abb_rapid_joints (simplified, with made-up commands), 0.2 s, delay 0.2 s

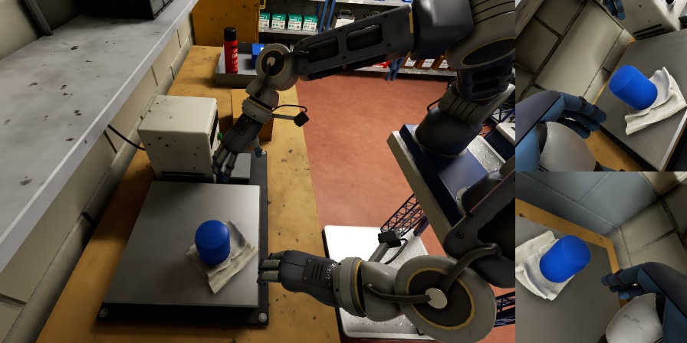R joints -39 50 -45 78 -104 -50 103, 819 84 230, 0 0 -100, 70 71 0, 81, tips 13 -14 101, 18 91 104, 3 94 103, -11 94 100. L joints 21 33 -13 105 -96 -42 62, 725 320 213, 17 -6 -98, -92 34 -18, 60, tips 13 -3 105, 18 -76 105, 3 -75 105, -11 -76 102. Torso joints 669. Camera 794 441 618, -3 -66 -75, -100 -2 5
T_ROB_R: MoveAbsJ [-38.7,50.4,-44.7,77.6,-103.8,-50.4,103.3], v10, fine, tool0;
T_ROB_R: g_MoveTo 80.6;
T_ROB_R: Set_thumb [12.8,-14.4,100.9];
T_ROB_R: Set_index [17.7,90.6,103.6];
T_ROB_R: Set_middle [3.2,93.8,102.9];
T_ROB_R: Set_ring [-10.9,93.7,99.8];
T_ROB_L: MoveAbsJ [21.3,33.3,-13.4,105.2,-96.2,-42.1,62.1], v10, fine, tool0;
T_ROB_L: g_MoveTo 59.6;
T_ROB_L: Set_thumb [12.7,-3.3,104.7];
T_ROB_L: Set_index [17.6,-75.6,105.3];
T_ROB_L: Set_middle [3.3,-75.3,105.0];
T_ROB_L: Set_ring [-10.6,-75.7,102.3];
Set_torso [669.2];

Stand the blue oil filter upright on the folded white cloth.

T_ROB_R: MoveAbsJ [-35.9,43.0,-45.7,88.4,-104.3,-52.5,93.7], v300, fine, tool0;
T_ROB_R: Set_thumb [12.2,-15.0,101.1];
T_ROB_R: Set_index [17.7,93.6,102.2];
T_ROB_R: Set_middle [3.2,94.4,103.4];
T_ROB_R: Set_ring [-10.9,94.6,100.5];
T_ROB_L: Set_thumb [12.8,-3.3,104.7];
T_ROB_L: Set_index [17.6,-76.0,105.1];
T_ROB_L: Set_middle [3.4,-75.5,105.0];
T_ROB_L: Set_ring [-10.6,-76.0,102.1];
